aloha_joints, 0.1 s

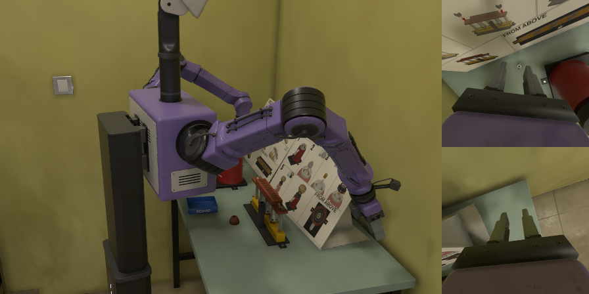R joints 147 47 3 112 76 38 58, 527 -403 138, 40 -13 -91, -31 -95 0, 30. L joints 130 57 22 96 88 58 -35, 534 418 109, 17 4 -98, -68 -71 -15, 37. Torso joints 839. Base. Camera -335 -1213 814, 39 85 -36, 91 -41 1
[2.275, 0.990, 0.391, 1.668, 1.540, 1.012, -0.618, 0.39, 2.572, 0.827, 0.054, 1.950, 1.326, 0.658, 1.018, 0.32, 0.839, 0.000, 0.000, 0.000]

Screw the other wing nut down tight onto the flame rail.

[2.156, 0.973, 0.421, 1.563, 1.650, 1.075, -0.868, 0.39, 2.508, 0.841, 0.075, 1.847, 1.346, 0.649, 1.008, 0.32, 0.839, 0.000, 0.000, 0.000]
